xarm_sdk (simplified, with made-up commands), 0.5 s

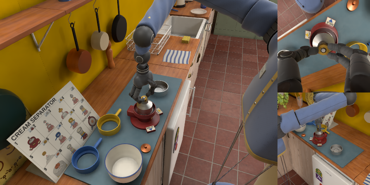R 647 -93 1087, 0 -1 -100, 58 81 -1, 24, tips 0 -26 158, 15 20 160, -15 21 160. Base. Camera 383 686 1819, 27 -72 -64, -95 -31 -5
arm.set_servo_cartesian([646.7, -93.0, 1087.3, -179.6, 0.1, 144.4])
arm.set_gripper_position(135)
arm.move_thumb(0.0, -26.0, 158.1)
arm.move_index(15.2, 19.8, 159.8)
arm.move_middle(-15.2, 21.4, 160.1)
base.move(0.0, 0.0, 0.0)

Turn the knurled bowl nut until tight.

arm.set_servo_cartesian([647.3, -92.9, 1087.2, -179.6, 0.0, 139.4])
arm.set_gripper_position(52)
arm.move_thumb(0.0, -11.5, 150.5)
arm.move_index(15.2, 8.4, 153.3)
arm.move_middle(-15.2, 8.6, 153.3)
